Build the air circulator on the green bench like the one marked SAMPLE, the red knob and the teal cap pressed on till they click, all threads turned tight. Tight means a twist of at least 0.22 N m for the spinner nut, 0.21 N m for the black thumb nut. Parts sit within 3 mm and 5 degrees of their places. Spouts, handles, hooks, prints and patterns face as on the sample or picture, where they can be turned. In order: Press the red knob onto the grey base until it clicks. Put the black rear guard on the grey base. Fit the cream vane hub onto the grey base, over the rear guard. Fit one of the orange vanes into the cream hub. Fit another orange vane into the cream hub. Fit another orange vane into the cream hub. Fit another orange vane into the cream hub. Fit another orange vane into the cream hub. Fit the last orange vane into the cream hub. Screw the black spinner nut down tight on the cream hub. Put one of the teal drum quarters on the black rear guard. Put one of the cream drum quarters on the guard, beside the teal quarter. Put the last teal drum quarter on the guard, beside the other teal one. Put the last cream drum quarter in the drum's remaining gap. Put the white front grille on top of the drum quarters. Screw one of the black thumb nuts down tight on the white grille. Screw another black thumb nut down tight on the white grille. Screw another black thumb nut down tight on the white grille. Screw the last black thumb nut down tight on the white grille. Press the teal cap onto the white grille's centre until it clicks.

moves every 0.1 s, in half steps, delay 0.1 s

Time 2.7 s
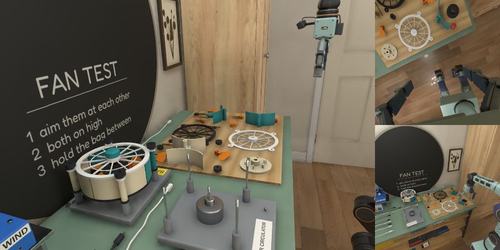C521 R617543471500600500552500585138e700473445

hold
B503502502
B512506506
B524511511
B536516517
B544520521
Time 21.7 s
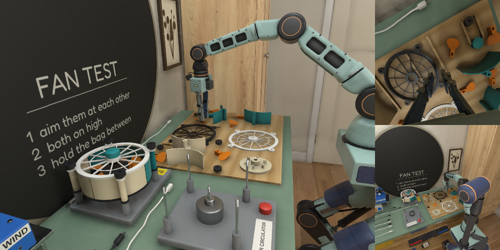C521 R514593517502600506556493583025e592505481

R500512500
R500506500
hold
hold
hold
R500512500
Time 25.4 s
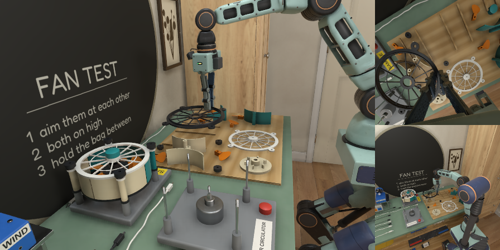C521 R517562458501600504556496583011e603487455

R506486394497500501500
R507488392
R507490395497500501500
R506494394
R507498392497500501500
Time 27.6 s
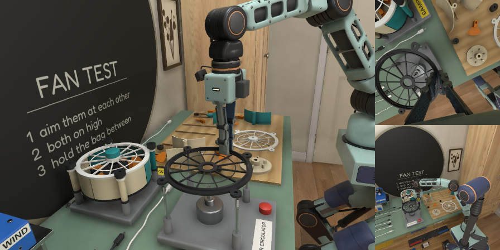C521 R521569388499600500556500583011e596491432

R503512499
R502512501
R500510500
R500510500502500501500
R500508500
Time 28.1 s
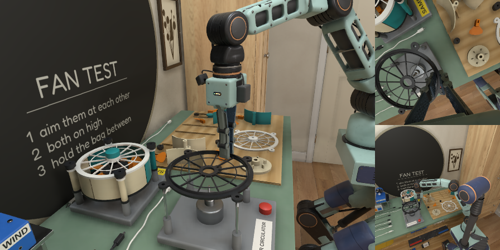C521 R521572388499600501556500583011e596491432

hold
hold
hold
R498514499498500499500
R498530499
R500546500
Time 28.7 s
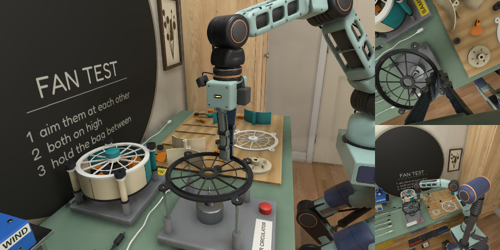C521 R521574388499600501556500583011e595491432

R502554501
R500556500
R500552500
R500538500
R500526500
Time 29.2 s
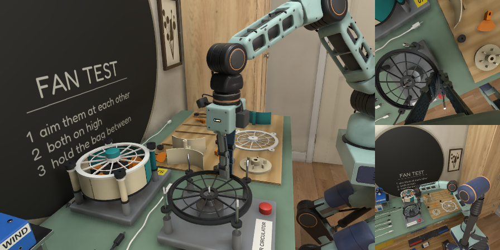C521 R521589388499600501556500583011e592494432

R500514500
R500508500
hold
hold
R500500500500500500510
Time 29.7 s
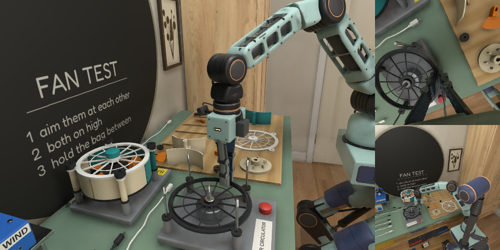C521 R521592388499600500556500583011e592494432

hold
hold
hold
R500496500
R500484500
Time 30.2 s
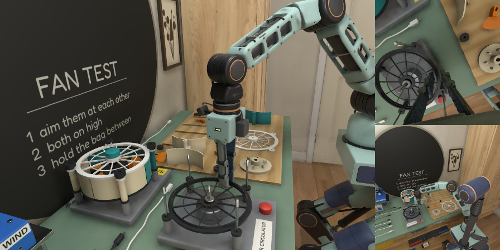C521 R521591388499600500555500583021e592494432

R501466498
R500436500
R500412500500500500540e515488507
R500410500501500498540
R502426504501500498540
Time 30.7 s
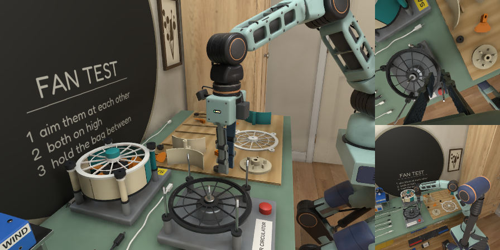C521 R521573388499600501556500583035e595491433

R513450517500498500540
R527470537500498500540
R544496559500496500540
R555514575500494500538
R562526584501494498500
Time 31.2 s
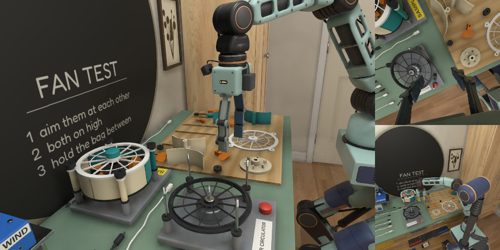C521 R528567398499600500553500585098e608483439

R562536584499494497500
R560546578499494497500
R557554576501494498500
R551566570
R543574561501496498500
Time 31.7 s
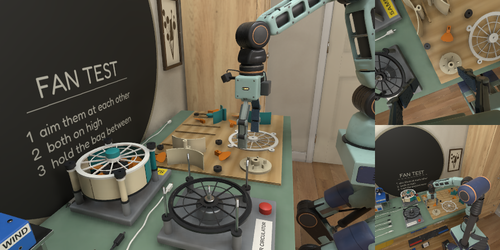C521 R545580420500600500549500587115e623477444

R530570539
R517562522500498500500
R507544509
R501526503
R501514498
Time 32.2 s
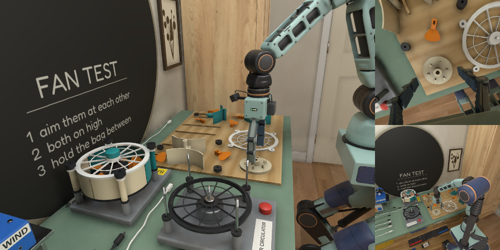C521 R551596428500600500547500588115e621477445

R501508498
R500504500
hold
hold
hold
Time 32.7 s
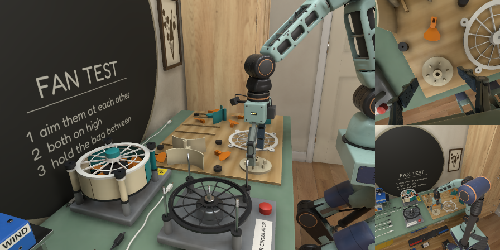C521 R551597428500600500547500588115e620478445

R500514500
R500528500
R497532501
R500528500
R500520500
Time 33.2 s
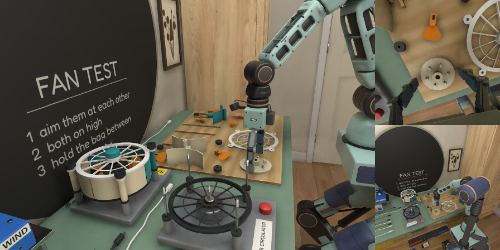C521 R551604428500600500547500588115e616479446

R500512500
hold
hold
R500500500502500501460
R500500500503500499460
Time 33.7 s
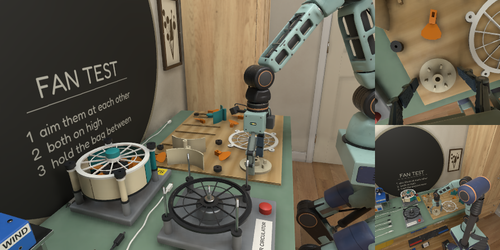C521 R550605428500600501547500588110e615479446

R500500500501500498460
R500500500500500500460
R500500500499500502490
R500500500500500500490
R500500500500500500490
